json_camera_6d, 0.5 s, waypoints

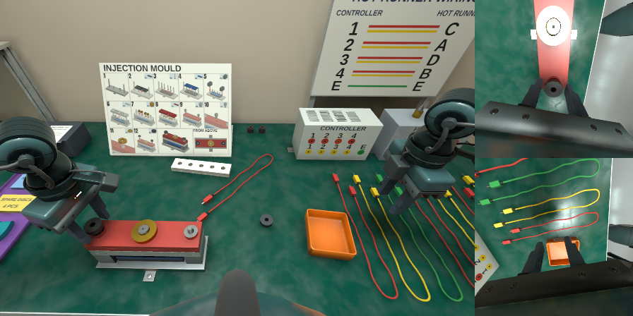R 323 87 472, 1 73 68, -1 68 -73, 40. L -286 134 445, 0 73 68, -24 66 -71, 44. Base. Head 0 43. Camera 527, 0 -73 -68
{"right": {"position": [0.323, 0.087, 0.472], "rotation": [1.000, 0.001, -0.009, -0.008, 0.679, -0.734], "gripper": 0.040}, "left": {"position": [-0.286, 0.134, 0.445], "rotation": [0.971, 0.168, -0.173, -0.241, 0.663, -0.709], "gripper": 0.044}, "base": [0.000, 0.000, 0.000], "head": [0.000, 0.749]}

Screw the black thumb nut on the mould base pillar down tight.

{"right": {"position": [0.323, 0.087, 0.472], "rotation": [1.000, 0.000, -0.018, -0.013, 0.682, -0.731], "gripper": 0.040}, "left": {"position": [-0.286, 0.134, 0.445], "rotation": [0.955, -0.198, 0.219, 0.295, 0.654, -0.697], "gripper": 0.004}, "base": [0.000, 0.000, 0.000], "head": [0.001, 0.749]}
